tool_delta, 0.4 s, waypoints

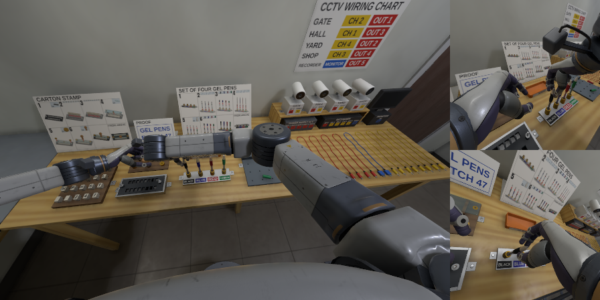R -178 519 395, 0 100 0, 31 0 95, 17, tips 15 30 124, 24 62 125, 6 63 125, -10 40 63, -22 40 58. L -304 482 372, 72 68 12, -13 30 -94, 10, tips 15 -29 124, 15 -64 125, 7 -44 74, -10 -40 66, -21 -39 60. Base. Head -7 49. Camera 656, 0 75 66, 100 0 0

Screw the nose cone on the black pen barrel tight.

R497501500501500398501t500499500i500499500m500500500r500500502l501500502 L501500501500500500501t500500500i500500500m500500499l500500500 B500500500
